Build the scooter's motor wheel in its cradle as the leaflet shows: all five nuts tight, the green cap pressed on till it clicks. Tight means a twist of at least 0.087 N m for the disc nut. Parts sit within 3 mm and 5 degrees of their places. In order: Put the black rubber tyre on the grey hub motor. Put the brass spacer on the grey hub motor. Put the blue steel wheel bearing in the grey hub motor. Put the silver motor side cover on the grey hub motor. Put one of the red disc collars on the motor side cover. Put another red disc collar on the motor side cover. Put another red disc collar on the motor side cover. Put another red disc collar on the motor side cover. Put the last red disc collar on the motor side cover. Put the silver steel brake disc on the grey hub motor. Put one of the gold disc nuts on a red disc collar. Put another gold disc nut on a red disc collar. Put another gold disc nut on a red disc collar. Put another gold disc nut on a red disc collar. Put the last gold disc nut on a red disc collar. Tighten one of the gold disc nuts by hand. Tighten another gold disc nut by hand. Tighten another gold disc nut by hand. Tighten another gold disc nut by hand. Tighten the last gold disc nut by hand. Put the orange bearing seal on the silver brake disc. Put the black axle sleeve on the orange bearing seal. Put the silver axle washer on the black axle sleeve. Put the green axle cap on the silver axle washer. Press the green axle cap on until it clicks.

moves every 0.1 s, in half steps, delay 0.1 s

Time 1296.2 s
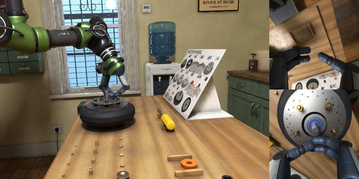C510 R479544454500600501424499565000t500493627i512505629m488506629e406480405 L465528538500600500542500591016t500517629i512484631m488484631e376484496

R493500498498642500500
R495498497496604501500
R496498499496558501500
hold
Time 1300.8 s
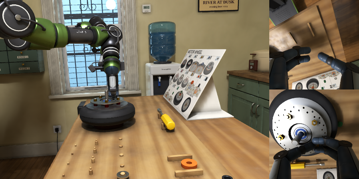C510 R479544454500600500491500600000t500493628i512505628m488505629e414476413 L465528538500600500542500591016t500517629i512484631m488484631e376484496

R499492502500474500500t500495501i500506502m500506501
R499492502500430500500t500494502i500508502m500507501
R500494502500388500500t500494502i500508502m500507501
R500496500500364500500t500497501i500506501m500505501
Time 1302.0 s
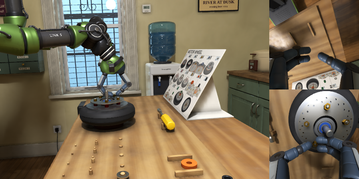C510 R479543455500600499402500482009t500486630i512512631m488513631e397483395 L465528538500600500542500591016t500517629i512484631m488484631e376484496

hold
hold
R498500499t500504500i500496500m500496500
R497502497t500505500i500495500m500495500
R497504497t500505500i500495500m500495500
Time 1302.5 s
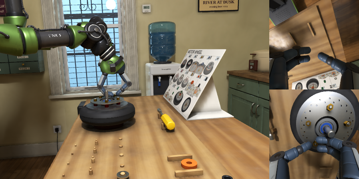C510 R479543455500600500402500481006t500488630i512511631m488511631e397483395 L465528538500600500542500591016t500517629i512484631m488484631e376484496

Rt500505500i500495500m500495500
R498504499t500501499i500499499m500499499
R497504497500508500500t500503497i500499498m500498498
R497504497500546502500t500505495i500497497m500496497
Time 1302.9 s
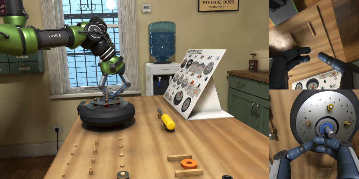C510 R479543455500600500402501481000t500491630i512507631m488508631e397483395 L465528538500600500542500591016t500517629i512484631m488484631e376484496

R497504495499590502500t500507495m500495497
R497502495500626500500t500506497i500497499m500496498
R495500495498644499500t500506497i500497499
R495500495498650499500
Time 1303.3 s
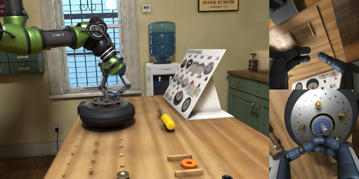C510 R479544455499600501404499528000t500492628i512505629m488507629e402482401 L465528538500600500542500591016t500517629i512484631m488484631e376484496

R493500496498650499500
R493500498498650499500
R493500498498642499500
R493498498496604501500
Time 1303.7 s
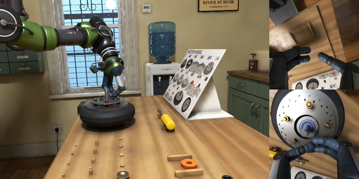C510 R479544454500600501457499590000t500493627i512505629m488506629e411478410 L465528538500600500542500591016t500517629i512484631m488484631e376484496

R496498499496560501500
hold
hold
hold
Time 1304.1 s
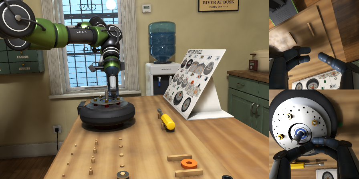C510 R479544454500600499491501600000t500493627i512504629m488506629e415476413 L465528538500600500542500591016t500517629i512484631m488484631e376484496

hold
R498496500t500504498
R498492500500492500500t500500499i500502500m500501500
R498492500502452500500t500495501i500506501m500505501
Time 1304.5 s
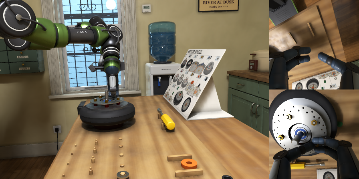C510 R479544454500600499491501600000t500492628i512505629m488507629e415476413 L465528538500600500542500591016t500517629i512484631m488484631e376484496

R500494502502408500500t500494501i500507501m500506501
R500496500500374500500t500495502i500507501m500505501
R500498500500358500500t500497501i500504501m500502501
R500498498500352498500
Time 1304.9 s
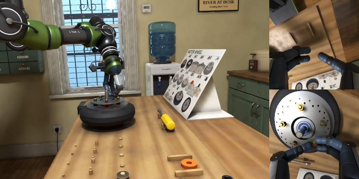C510 R479543455499600500437499578009t500486629i512513630m488512631e407480407 L465528538500600500542500591016t500517629i512484631m488484631e376484496

R500498500500352498500i500500501
R500498500501352498500i500499500
R500498500501360498500t500501500
R502496500503398495500
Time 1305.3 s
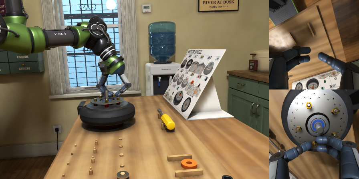C510 R479543455498600499400498506009t500486629i512512631m488512631e399483398 L465528538500600500542500591016t500517629i512484631m488484631e376484496

R502496500503442495500
hold
hold
hold
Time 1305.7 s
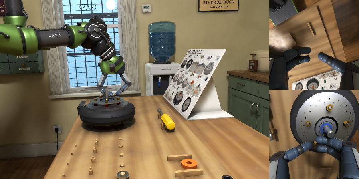C510 R479543455500600500402500481008t500487629i512512631m488512631e397483395 L465528538500600500542500591016t500517629i512484631m488484631e376484496

hold
R498500499t500505500i500495500m500495500
R498502499
R498504499t500505500i500495500m500494500
Rt500501500m500499500
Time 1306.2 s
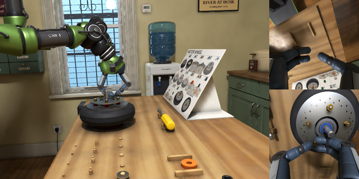C510 R479543455501600500402501481002t500490630i512509631m488509631e397483395 L465528538500600500542500591016t500517629i512484631m488484631e376484496

R498504499t500503498i500499499m500498498
R497504497500508500500t500505496i500497498m500496497
R497504497500546502500t500507495i500496497m500495497
R495504495500592502500
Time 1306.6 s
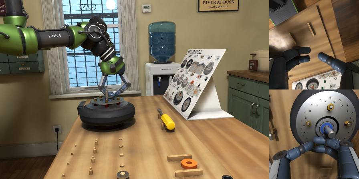C510 R479543455501600500401501483000t500491629i512506630m488507630e397483395 L465528538500600500542500591016t500517629i512484631m488484631e376484496

R495502495500628500500t500507496i500497498m500496498
R493500496498644499500t500506497
R493500496498648499500
R493500498498650499500
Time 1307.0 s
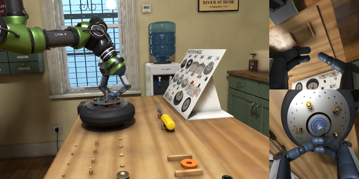C510 R479544454499600501412499548000t500493627i512504628m488505629e404481403 L465528538500600500542500591016t500517629i512484631m488484631e376484496

R493500498498650499500
R493500498498642499500
R494498500496604501500
hold
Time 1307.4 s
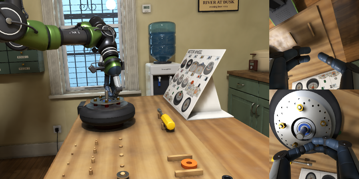C510 R479544454501600501474499597000t500493627i512504628m488505629e413477411 L465528538500600500542500591016t500517629i512484631m488484631e376484496

R496498501498524500500
hold
hold
hold
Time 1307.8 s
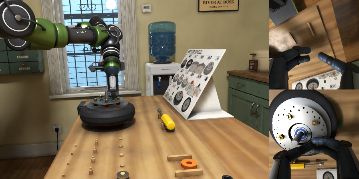C510 R479544454500600500491500600000t500493627i512504628m488505629e414476412 L465528538500600500542500591016t500517629i512484631m488484631e376484496

R497496503t500504498i500499500
R499492502500492500500t500500499i500503501m500501500
R499492502500454500500t500495501i500507502m500506501
R499494502500408500500t500494502i500508502m500507501
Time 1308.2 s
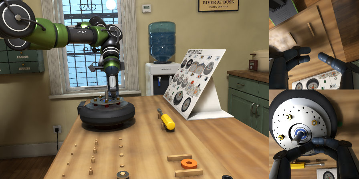C510 R479543454500600500489500599000t500492628i512505629m488506629e414476412 L465528538500600500542500591016t500517629i512484631m488484631e376484496

R500494502500372500500t500494502i500507502m500507501
R500496500500356500500i500505501m500505501
R502498500500352498500t500499500i500502500m500501500
R500498500500352498500i500500499
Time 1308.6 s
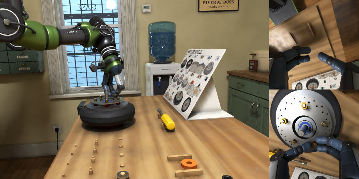C510 R479543455499600500429499571011t500486630i512513631m488514631e405481404 L465528539500600500542500591016t500517629i512484631m488484631e376484496

R500498500501352498500i500499500m500499500
R500498500501360498500
R502496500501398496500
R502496500503442495500
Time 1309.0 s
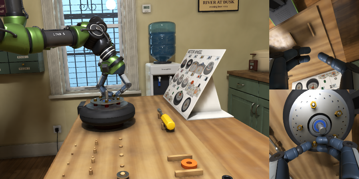C510 R479543455498600499400498497010t500486629i512513631m488513631e398483396 L465528538500600500542500591016t500517629i512484631m488484631e376484496

hold
hold
hold
hold
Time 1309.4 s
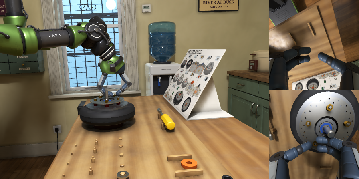C510 R479543455500600500402500481010t500486629i512513631m488513631e397483395 L465528538500600500542500591016t500517629i512484631m488484631e376484496

R498500499t500505500i500495500m500495500
R498502499
R498504499t500505500i500495500m500495500
Ri500495500m500495500
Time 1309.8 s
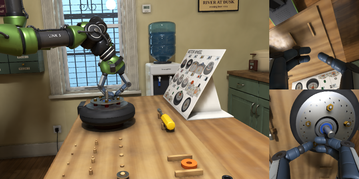C510 R479543455500600500402500481001t500490630i512508631m488509631e397483395 L465528538500600500542500591016t500517629i512484631m488484631e376484496

R498504499t500501499i500499499m500499499
R498504499500508500500t500503497i500499498m500498498
R497504497498546500500t500506496i500497497m500497497
R497502495499592502500t500507496m500496498
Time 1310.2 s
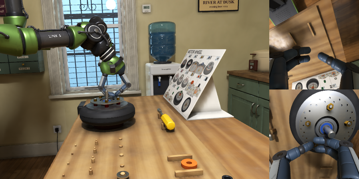C510 R479544455500600500401500487000t500491628i512506629m488507630e397483395 L465528538500600500542500591016t500517629i512484631m488484631e376484496

R497502495500626500500i500496498m500496498
R495500495500644498500
R495500495500648498500
R493500496498650499500
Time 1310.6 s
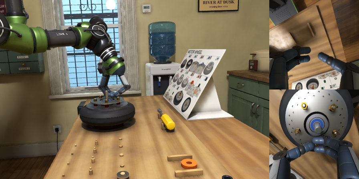C510 R479544454499600501418499557000t500492627i512505629m488505629e404481403 L465528538500600500542500591016t500517629i512484631m488484631e376484496

R493500496498650499500
R493500498498644499500
R493498498496604501500
R494498500496558501500
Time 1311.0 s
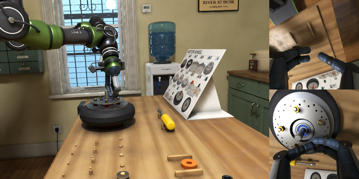C510 R479544454501600501481500598000t500493627i512505629m488505629e413477411 L465528538500600500542500591016t500517629i512484631m488484631e376484496

R496498501
hold
R496498501500502500500
hold
